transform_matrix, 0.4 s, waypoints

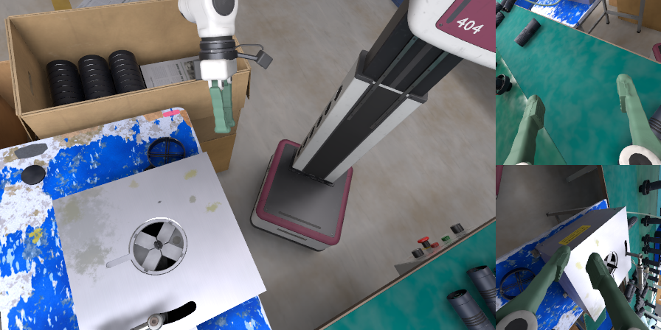R 287 -362 254, 55 37 -74, 81 -1 59, 24. L 525 312 187, 27 -74 -62, -96 -16 -22, 100. Camera 604 -285 749, -45 -1 -89, -32 93 15
right matrix: -0.210 0.806 0.553 0.287 0.927 -0.015 0.374 -0.362 0.310 0.591 -0.745 0.254; gripper: 0.024
left matrix: -0.064 -0.961 0.270 0.525 -0.657 -0.163 -0.736 0.312 0.751 -0.225 -0.620 0.187; gripper: 0.100

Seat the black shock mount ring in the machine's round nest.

right matrix: 0.218 0.633 0.743 0.284 0.835 -0.515 0.194 -0.400 0.506 0.578 -0.640 0.213
left matrix: -0.064 -0.961 0.271 0.525 -0.657 -0.163 -0.736 0.312 0.751 -0.225 -0.620 0.186
